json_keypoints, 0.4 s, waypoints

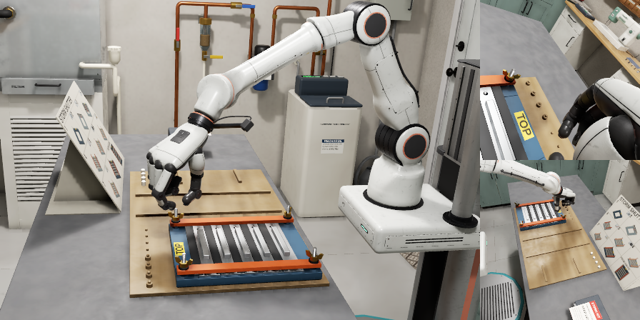R 698 183 98, 3 4 -100, 79 61 5, 12, tips 25 42 155, 25 89 157, 9 62 105, -14 57 94, -31 56 85. Base. Camera 796 1361 645, -19 -92 -34, -98 18 5
{"arm": {"points": [694.1, 178.8, 217.4, 685.1, 173.7, 96.8, 710.6, 193.1, 98.3], "thumb": [24.6, 42.3, 155.0], "index": [25.3, 89.4, 157.0], "middle": [8.8, 61.8, 105.4], "ring": [-14.2, 57.2, 94.2], "little": [-30.7, 55.6, 85.2]}, "base": [0.0, 0.0, 0.000]}

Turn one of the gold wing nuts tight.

{"arm": {"points": [701.1, 145.9, 206.2, 690.1, 139.6, 86.1, 714.2, 151.9, 86.3], "thumb": [24.4, 45.1, 153.4], "index": [25.3, 85.4, 155.5], "middle": [8.8, 61.9, 104.0], "ring": [-14.2, 57.2, 92.2], "little": [-29.7, 55.6, 83.1]}}
